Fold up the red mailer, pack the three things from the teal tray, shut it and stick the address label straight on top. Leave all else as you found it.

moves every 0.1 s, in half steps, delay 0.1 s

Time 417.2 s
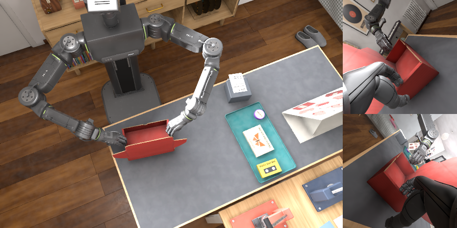C569 R438843341514596476598490519066t512501604i516580605m502579605r490578602l477578591e345801379 L509842359500596474595508531028t512481604i516441604m503441605r489440602l477439592e552790445

Ri502496501m502498501 L502530499
R501526497i502495501 L502532499503502497500
Ri503495501 Li503498502
Ri503494501m503497502
Li503497503
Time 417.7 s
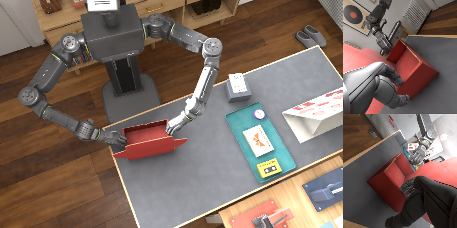C569 R438843342515596476598489519066t512501604i517580605m502579604r490578602l477578591e345802379 L509842359499596473595509530027t512481604i516442604m503441605r489440602l477439592e552790445

Li503496503
Ri503493501m503497502 Li504495503
L504532499
hold
Rm503497502 Li505495502
R497512497t500495500i503498502m503503503r500505500l500505498 L504522499505500496500t500505500i505488502m500494500r500494500l500494500
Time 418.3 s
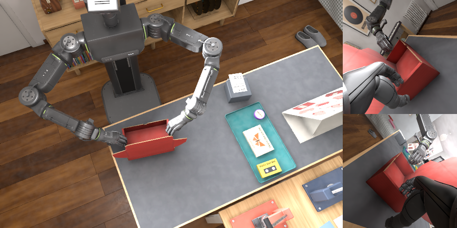C569 R438843342516596476598489519065t512501604i518579605m503578604r490578602l477578591e345802379 L509842359499596473595510530027t512481604i517442605m503441605r489440602l477439592e552790445

R496490500503502507500t500492500i502500503m503507503r500508500l500507497 L507500502505496496500t500511500i506481501m500489500r500489500l500488500
R485466506507512506500i502500502m503508502 L514486508506484498500t500516500i507473499m500484500r500486500l501487499
R474448516511526502500i502503500m502509500 L522478517506470500500t500518500i507465496m500483500r500484500l501488497
R460432530514540497500i501504499m499503499 L528466528505454502500t500516500i499482497m500484500r500487500l500489496
R449430541516548492500i498505499m497500499 L532468539504446505500i495498500r500490500
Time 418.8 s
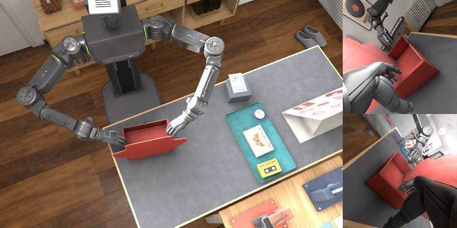C569 R436839342512597479599490510079t512493604i520581607m506587607r490586602l477585587e343800381 L512840360501597476591508540071t512500605i524410604m503422606r489422602l477423591e553789447

R447442540517552489500m498498499 L543476539505442507500i494506502r500494500e519474559
R449458530519552488500 L559484535505440509500i497505502l500497499e516474564
R453472522521554488500e450480543 L585488531505440509500
R454480520521554488500 L612492534505440507500i499501500
R453482522519554488500 L632492537505440507500
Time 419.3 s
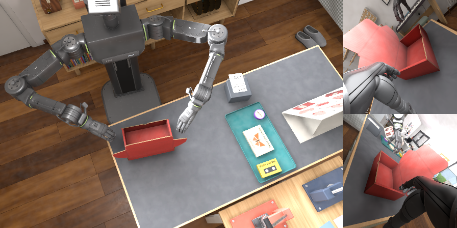C569 R425828349514598487594483472079t512493604i518584606m504585606r490586602l477585587e330795389 L524836367506598481566510574080t512507604i518414605m503414606r489414602l477415588e557783461

R454484524519554488500 L644494539505440507500
R455484522519554488500 L650492539505440507500
R454486520519554488500 L652492538505440507500
R454486520521554488500 L654494537505440507500
R452486521521554488500 L652494538507440506500
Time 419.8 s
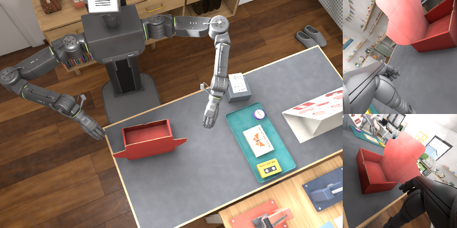C569 R416825353518598494575482436079t512493604i518584606m504585606r490586602l477585587e322793399 L554834375507599487529510595080t512507604i517414605m503414606r489414602l477416588e560785475

R460488520518544491500 L652494538507440506500
R475492512510528494500 L652492538507440506500e500496504
L652492538505440507500e499494498
R496500501 L654492537505438507500e499488485
L654492537505438507500
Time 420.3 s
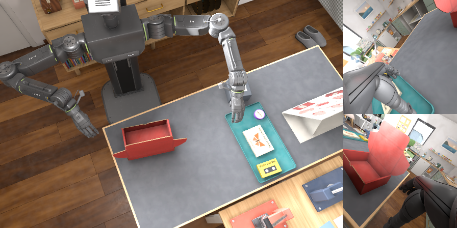C569 R410823356523597498556485419079t512493604i518584606m504585606r490586602l477585587e318792405 L585833382504600494486507599080t512507604i517414605m503414606r489414602l477416588e560786479

L654492537506440504500
L652492538506440504500
L649492537506440504500
L623492530506450504500
L576494518503468501500
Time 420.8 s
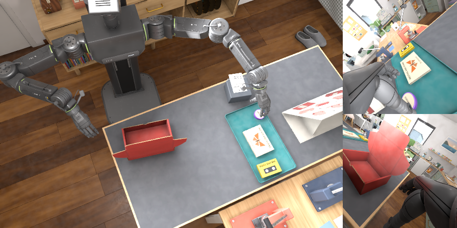C569 R410823356523597498556485419079t512493604i518584606m504585606r490586602l477585587e318792405 L617832390500600499446501584080t512507604i517414605m503414606r489414602l477416588e559785471

hold
hold
hold
L498498501
hold
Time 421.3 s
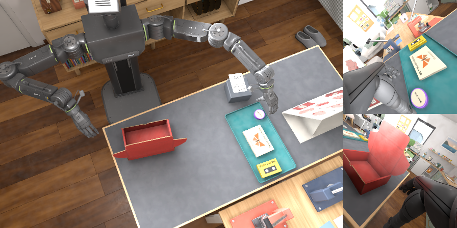C569 R410823356523597498556485419079t512493604i518584606m504585606r490586602l477585587e317792405 L624832391500600500438500579080t512507604i517414605m503414606r489414602l477416588e558785464

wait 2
Lt500501500i500499500
Lt500507498i500492497m500496498r500498499
Lt498515493i500484492m500487494r500491496l499495497
Lt500520488i500481488m500483491r500482491l499490494
Lt501518487i500483488m500483490r501481489l498484488
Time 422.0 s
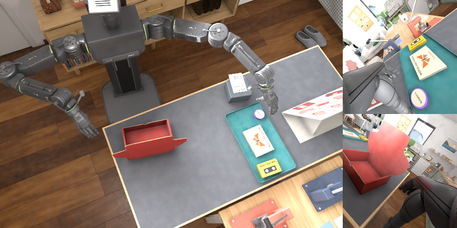C569 R410823356523597498556485419079t512493604i518584606m504585606r490586602l477585587e318792405 L624832391500600500438500579081t512513602i517407602m503409603r489411601l477415587e558785464

Lm500488492l498484486
Lm500492494r500491493
Li500499498
Ll499497496
L499514503t500495504i500508506m500507505r500507506l502506506
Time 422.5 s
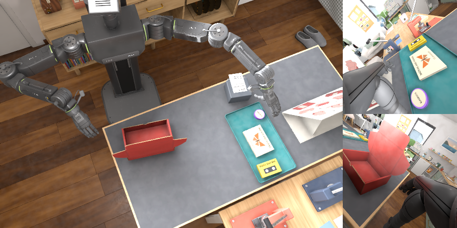C569 R411823356523597498556485419079t512493604i518584606m504585606r490586602l477585587e318792405 L624832391500600500438500579081t513531589i517390590m503390592r490390588l475397572e558785464

L499542503t500490508i500512509m500512509r500511509l502511510
L499566503t500489509i500511509m500512509r500512509l501512510
L499576503t500492506i500512508m500512508r500512508l500510508
L498564501t500495503i500512507m500512506r500512506l500507505
Lt500495502i500514505m500512504r500513504
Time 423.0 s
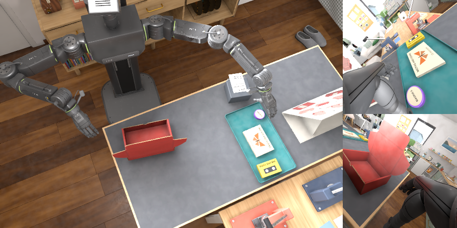C569 R410823356523597498556485419079t512493604i518584606m504585606r490586602l477585587e318792405 L624841391500600500438500579081t513520598i517403600m503403601r489403598l477411585e558789463

L496514501t500494503i500507503m500505502r500505502l500503502
Lt500492504m500504501r500504500
Lt500492503i500502500m500503500r500503500
Lt500498500i500502500m500501500r500503500
Lt500493502i500506501m500502500
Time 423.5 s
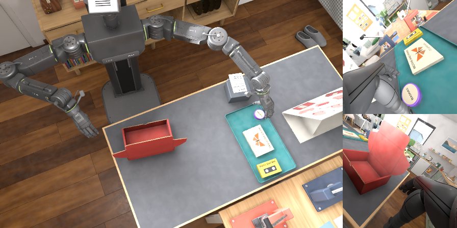C569 R410823356523597498556485419079t512493604i518584606m504585606r490586602l477585587e318792405 L624845391500600500438500579081t513511603i517415605m503414605r490415602l477416588e558791463

Lt500498501i501500500
Lt500499501i500499500
hold
Lt500498500
Lt500491502i500504501m500502500
L496498501t500498500i500501500m500500499
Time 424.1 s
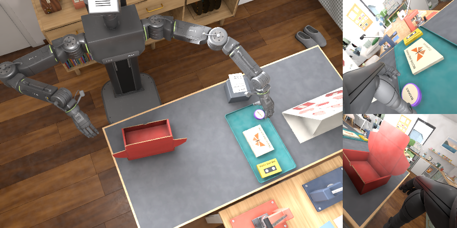C569 R410823356523597498556485419079t512493604i518584606m504585606r490586602l477585587e318792405 L624845391500600500438500579079t513507604i517416605m503416605r490416602l477416588e558791463

Lm500499500
Li500498499m500499500
L498500501
L501520502e497506486
L504542500e495516476
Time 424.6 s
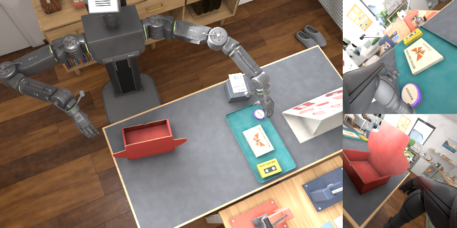C569 R410823356523597498556485419079t512493604i518584606m504585606r490586602l477585587e318792405 L624846391500600500438500579076t513505604i517417605m503416605r490416602l477416588e558791463

L504556500
L504556500
L500548500
L499540503
L497528503
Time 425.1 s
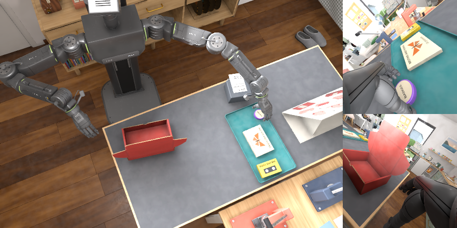C569 R411823356523597498556485419079t512493604i518584606m504585606r490586602l477585587e318792405 L625855391500600500438500579076t513505604i517416605m503416605r490416602l477416588e557795459

hold
hold
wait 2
Lt500496500i500504500m500503500r500503500l500502501
Lt500491500i500509500m500508500r500508500l500507503
Lt500487500i500513500m500512500r500512500l500510504
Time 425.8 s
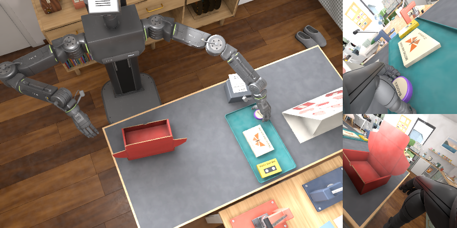C569 R410823356523597498556485419079t512493604i518584606m504585606r490586602l477585587e318792405 L625859391500600500438500579075t513504604i517417605m503417605r490417602l477416588e557797458

Lt500488500i500513500m500512500r500512500l500510503
Lt500497500i500502500m500501500r500507500
Lt500490500i500504500m500502500r500506500l500506500
Lt500482498i500508499m500503499r500503500
Lt501478497i500512499m500506499
